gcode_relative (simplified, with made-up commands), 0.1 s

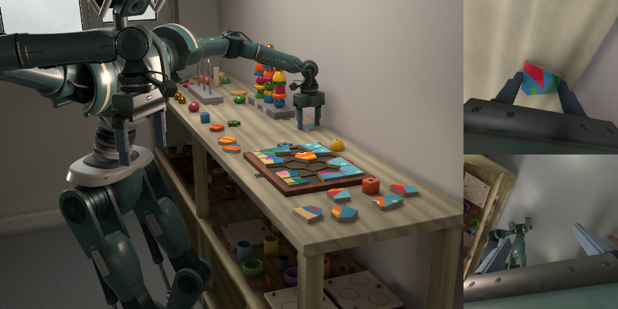R 357 -394 260, 0 0 -100, 0 -100 0, 110. L 348 660 21, 1 0 -100, 64 77 0, 63. Base. Camera 962 -1209 597, -42 84 -33, 90 44 -3

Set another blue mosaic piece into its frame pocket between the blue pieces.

T2 G91 G1 X0.0 Y0.1 Z4.5 A0.0 B0.0 C-0.3 S60.1
